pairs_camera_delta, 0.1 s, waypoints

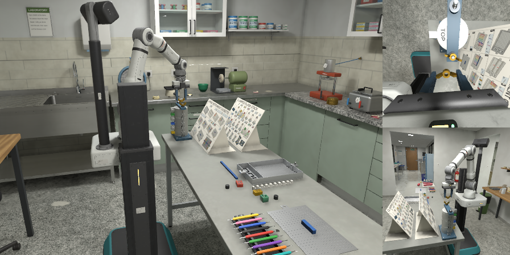R -68 -197 1977, 1 95 30, 93 -12 35, 49. Base. Camera 713, 0 -95 -30

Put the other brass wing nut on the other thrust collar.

position x=-13 y=-24 z=+54 rotation rx=+0.0 ry=-11.0 rz=-3.5 grip=-9 | base forward=+0 left=+0 turn_left=+0.0
